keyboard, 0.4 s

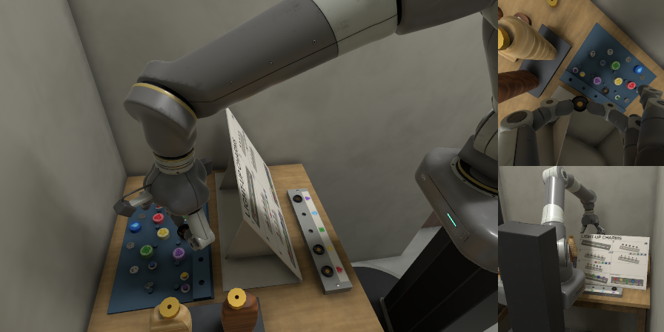R -110 442 328, -4 100 3, -67 -4 74, 20, tips 0 -24 158, 30 105 171, 0 19 160, -30 105 172. Base. Camera 1451, 3 64 77, 100 -4 0

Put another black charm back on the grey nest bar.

> d41 r75 w29 e16 x15 index 0 2 -2 middle 0 0 -1 ring 0 3 -3
